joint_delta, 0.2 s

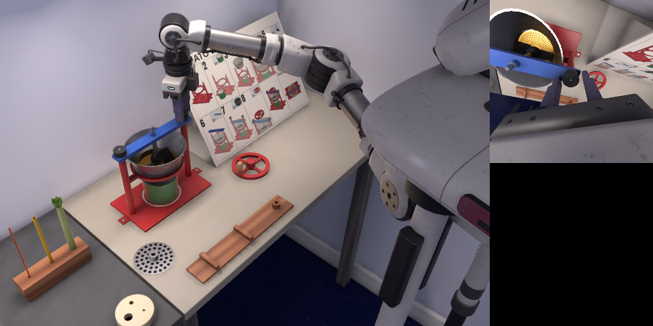R joints 16 101 -80 72 -82 103 -164, 804 210 1046, 0 0 -100, 67 -74 0, 40. Torso joints 628. Base. Camera -165 674 1802, 62 -42 -66, -56 -83 0

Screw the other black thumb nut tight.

R499506491496509494712460 B500500500
